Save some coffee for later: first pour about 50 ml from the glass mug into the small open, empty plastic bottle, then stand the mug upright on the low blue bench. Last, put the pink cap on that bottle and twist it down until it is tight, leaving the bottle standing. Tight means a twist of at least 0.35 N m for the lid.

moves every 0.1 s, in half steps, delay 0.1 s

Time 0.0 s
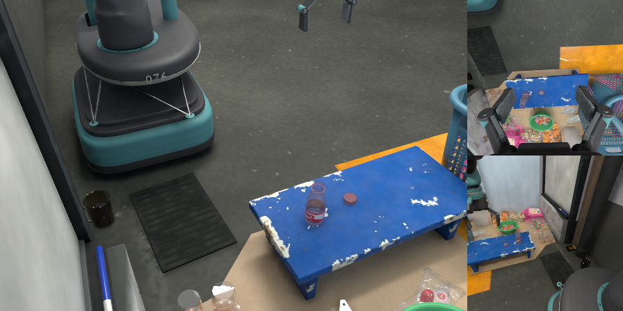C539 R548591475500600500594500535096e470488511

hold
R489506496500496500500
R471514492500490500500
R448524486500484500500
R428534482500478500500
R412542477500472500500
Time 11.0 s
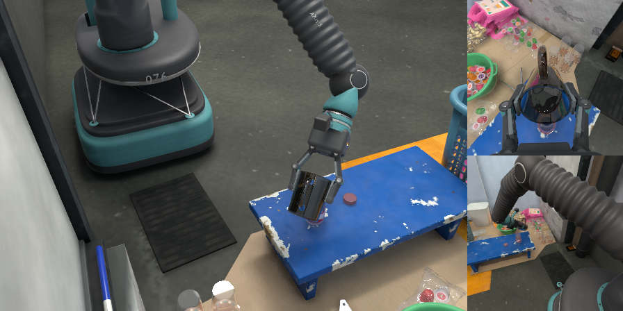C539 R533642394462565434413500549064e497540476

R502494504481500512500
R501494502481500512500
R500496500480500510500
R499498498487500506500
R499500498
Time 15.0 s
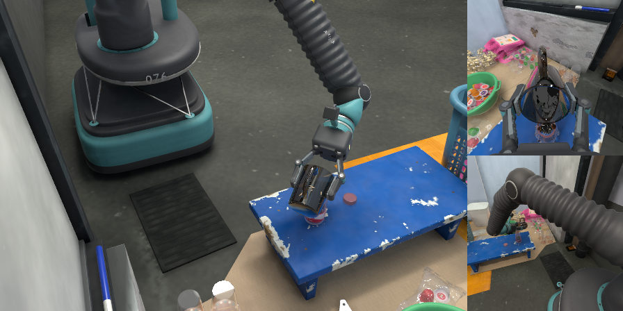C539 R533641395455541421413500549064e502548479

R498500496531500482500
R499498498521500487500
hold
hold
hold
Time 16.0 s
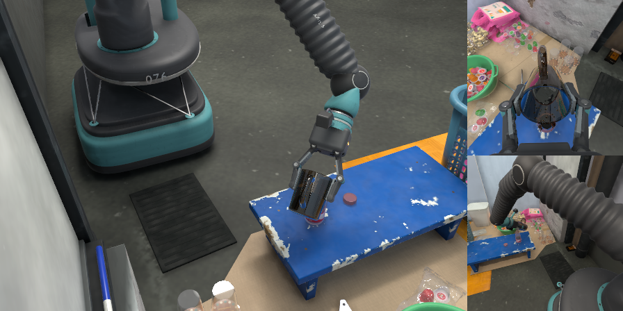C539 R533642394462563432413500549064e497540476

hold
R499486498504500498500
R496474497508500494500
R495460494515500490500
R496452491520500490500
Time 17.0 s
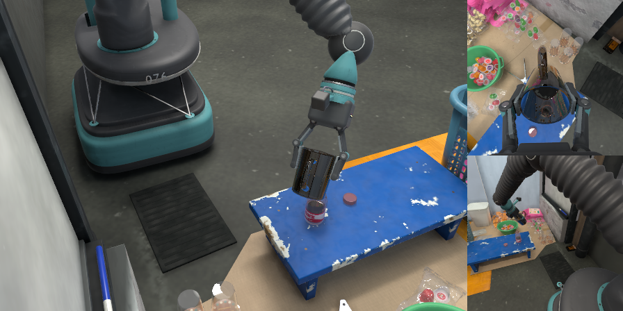C539 R534625394474583451412500547064e487525475

R585506563528476488500
R590512569528474488500
R591514571527472491500
R591514571528472493500
R592514573528474493500
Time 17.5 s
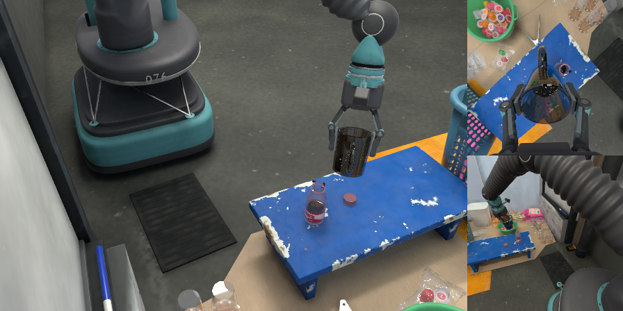C539 R556626410491595471404499526064e492527479

R589514572529474495500
R587520571529474495500
R574542559525478496500
R557564547520484499500
R532580529511490499500
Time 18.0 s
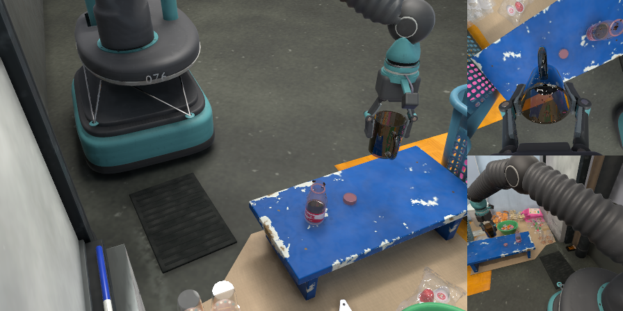C539 R578632428500600494400500503064e502543481

R513582512504496500500
R503578501
R500572500
R500556500
R498542501
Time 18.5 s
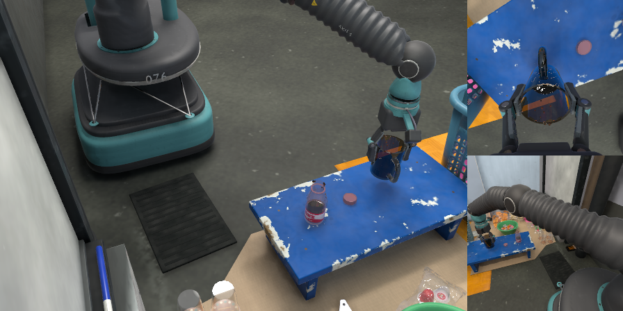C539 R583652431499600500400499499064e506562480

R500528500
R500522500
R500512500
hold
hold
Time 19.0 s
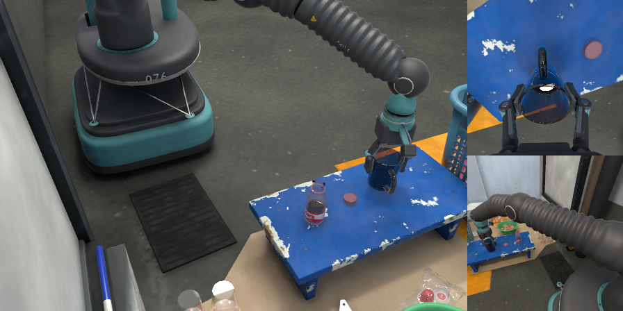C539 R583660431500600500400500499064e507567479

R500498500
hold
hold
hold
R500500500500500500519
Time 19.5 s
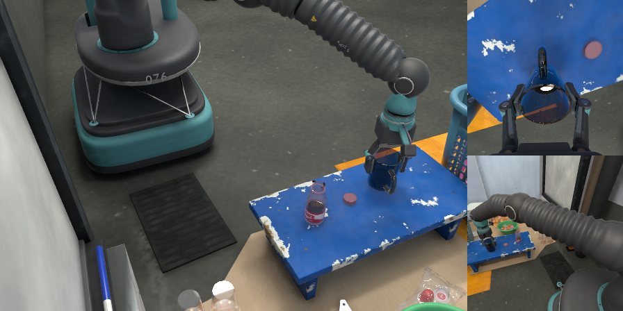C539 R583660431499600499400499499064e507567479

hold
hold
hold
hold
hold
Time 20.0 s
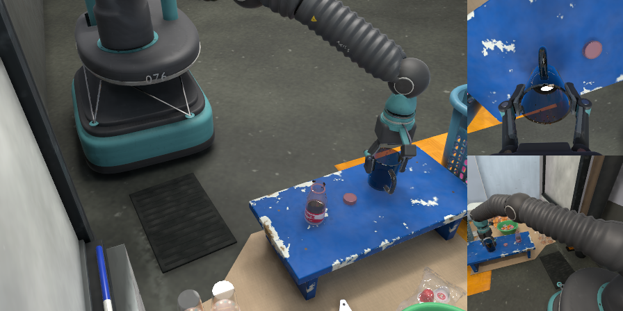C539 R583660431499600500400499499069e507567479

hold
hold
hold
hold
R500486500
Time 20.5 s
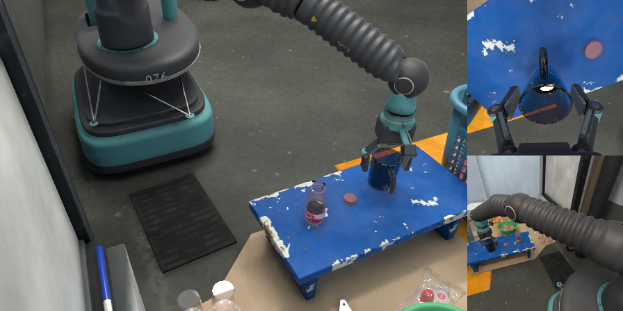C539 R583660431499600499400499499083e507567479

R498468501
R494446496
R484440490
R460454473
R435478459502500499500
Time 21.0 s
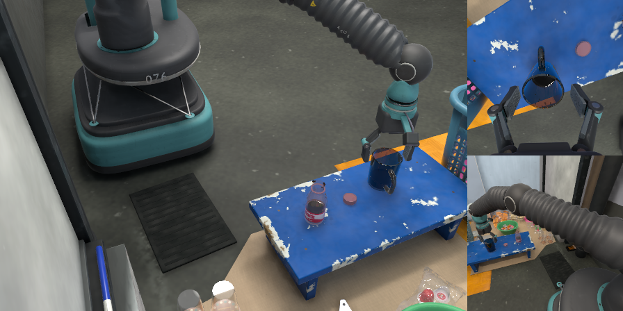C539 R581650430500600499400500499083e505558479

R420496451
R423508453
R440530465
R462544477
R480544487
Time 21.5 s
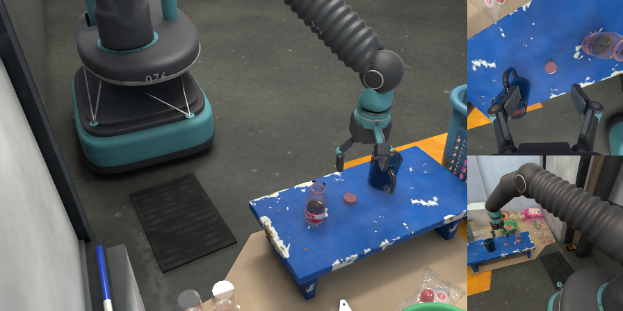C539 R563651419500600500400500499083e497547472

R494534496
R500520500
hold
R500498500
hold
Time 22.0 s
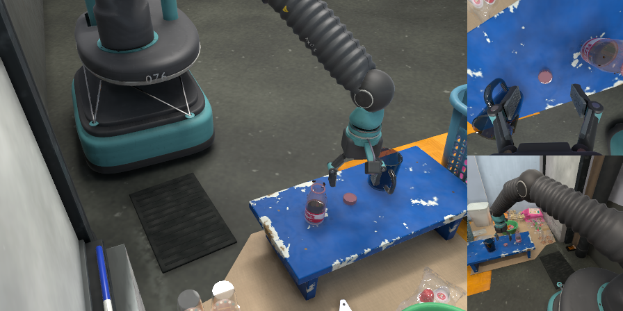C539 R561658417500600500400500499083e497551470

R500502500500500500465
R500514500
R500530500
R500542500
R499544498
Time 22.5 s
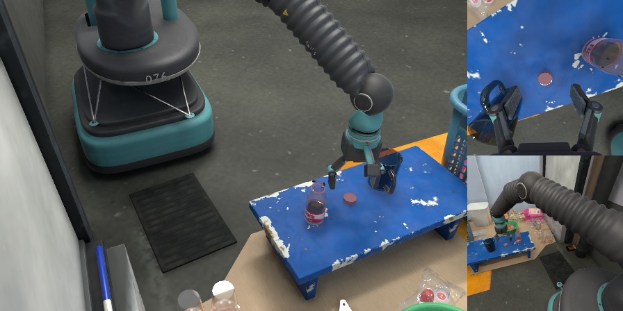C539 R561661418500600500400500499078e497553470

R499536498
R500526500
R500512500
R500504500
hold
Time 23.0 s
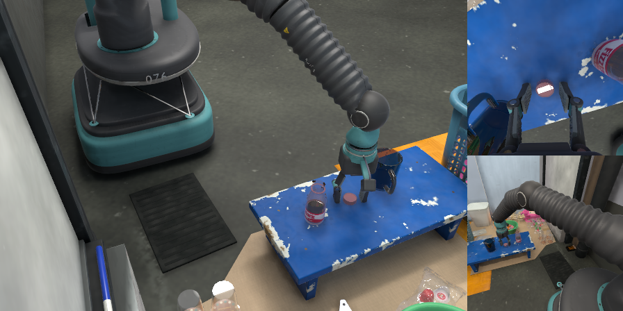C539 R561670417500600500400500499048e498560469

hold
R500500500500500500460
R500500500500500500460
R500500500500500500460
R500500500500500500460
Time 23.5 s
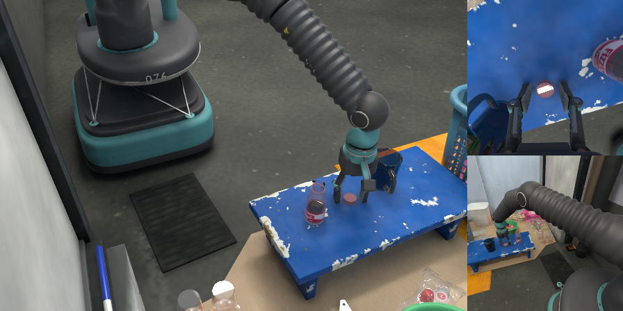C539 R561670417500600500400500499045e498560469

R500500500500500500469
hold
hold
hold
R500478500500498500500
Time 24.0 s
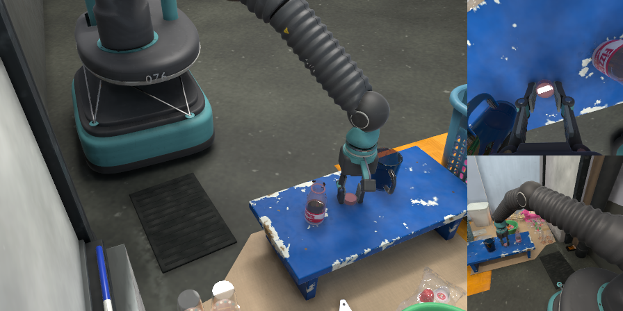C539 R561670417500600500400500499029e498560469

R500454500
R500424500500496500500
R498410501500494500500
R490394494500492500500
R475396486501492502500
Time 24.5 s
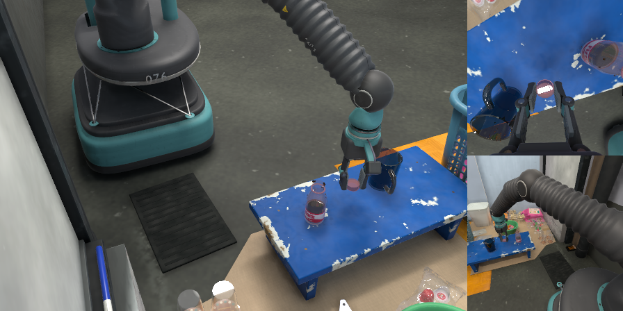C539 R561655417500600500400500496029e496549471

R450416471501492502500
R428446460500492500500
R420476453500492500500
R424494455
R444510468501496502500
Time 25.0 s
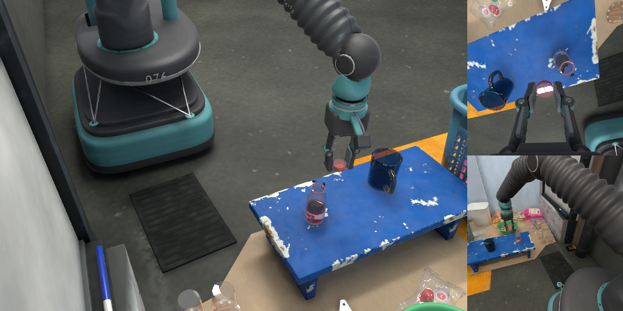C539 R547637409500600500401500488029e486532468

R466512481
R483512493
hold
hold
hold
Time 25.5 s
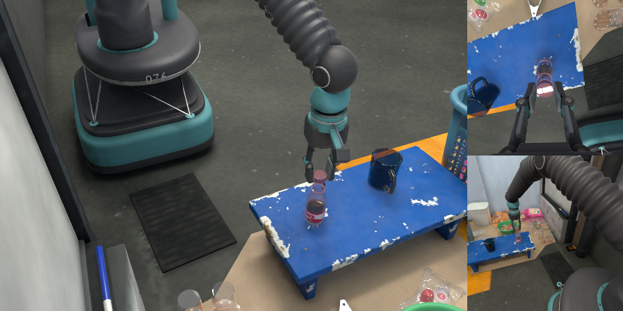C539 R538639404500600500401500487029e482531465

R502510499
R502520499
R500522500
R500516500
R498514501
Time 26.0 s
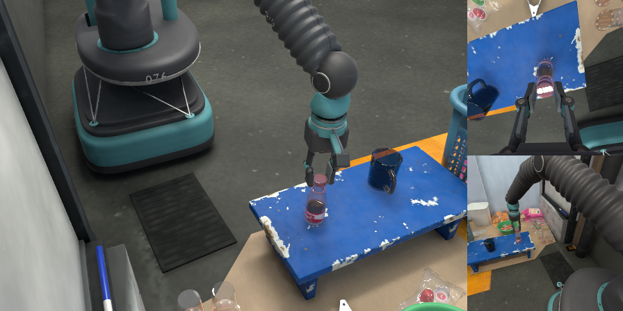C539 R539642404500600500401500487029e483533465

R500512500
R500506500
hold
hold
R498508501500516500500
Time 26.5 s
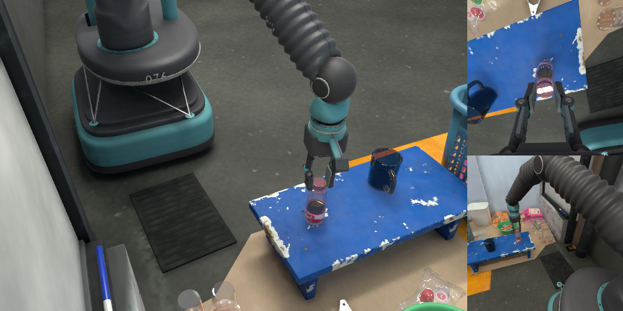C539 R538644404500600500401500487029e483535464

R498512501500534500500
R496516502500556500500
R497520504500578500500
R496524504501596502500
R496528504501608502500
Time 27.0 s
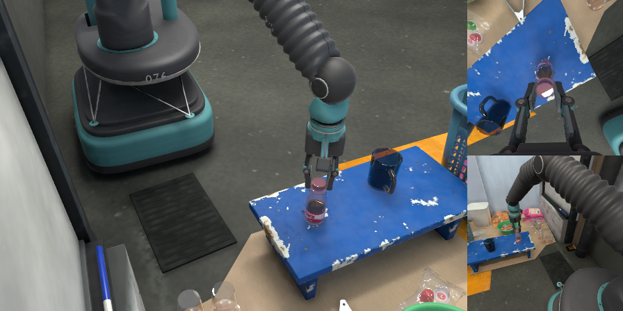C539 R538644404500600500403500525029e483534464

R496528504501614502500
R496528504501616502500
R496528504501616502500
R496528504501610502500
R496528504503584501500
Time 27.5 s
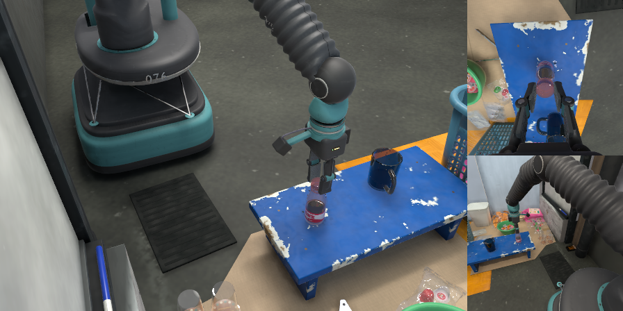C539 R539645404500600499470501596029e483534464

R494528505504556503500
R494528505504542503500
R494528505501540502500
R494528505501538502500
R496528504504544503500
